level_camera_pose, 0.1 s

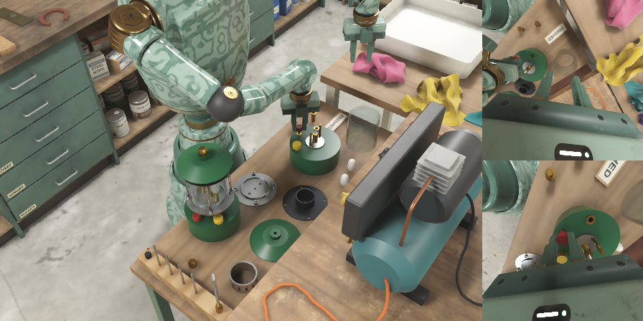R 112 1101 1201, 0 100 1, 100 0 8, 21. L 293 900 1269, 1 100 0, 100 -1 1, 36. Base. Camera 1209, -5 72 69, 100 6 0
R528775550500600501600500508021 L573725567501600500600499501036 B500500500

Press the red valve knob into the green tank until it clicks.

R528776550500600501600500508000
